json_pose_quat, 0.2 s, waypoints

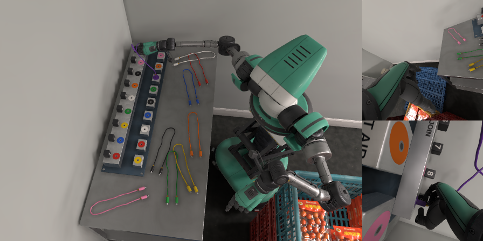R 396 -832 78, 13 -88 -45, 99 12 6, 12, tips 18 28 106, 17 66 108, 6 44 73, -10 40 63, -21 40 57. L 519 310 317, 0 0 -100, -100 0 0, 72, tips 15 12 123, 16 -105 124, 6 -43 74, -10 -40 66, -22 -39 60. Base. Camera 846 467 1412, -25 -45 -86, -86 51 -2
{"right": {"position": [0.396, -0.832, 0.078], "rotation": [0.409, 0.578, 0.626, -0.327], "gripper": 0.012, "thumb": [0.018, 0.028, 0.106], "index": [0.017, 0.066, 0.108], "middle": [0.006, 0.044, 0.073], "ring": [-0.010, 0.040, 0.063], "little": [-0.021, 0.040, 0.057]}, "left": {"position": [0.519, 0.310, 0.317], "rotation": [0.000, 0.707, -0.707, 0.000], "gripper": 0.072, "thumb": [0.015, 0.012, 0.123], "index": [0.016, -0.105, 0.124], "middle": [0.006, -0.043, 0.074], "ring": [-0.010, -0.040, 0.066], "little": [-0.022, -0.039, 0.060]}, "base": [0.000, 0.000, 0.000]}

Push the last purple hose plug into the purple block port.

{"right": {"thumb": [0.017, 0.028, 0.106], "index": [0.017, 0.067, 0.108], "ring": [-0.010, 0.040, 0.064], "little": [-0.021, 0.039, 0.061]}, "left": {"position": [0.519, 0.310, 0.316], "index": [0.016, -0.106, 0.124], "ring": [-0.010, -0.040, 0.067], "little": [-0.021, -0.039, 0.060]}}
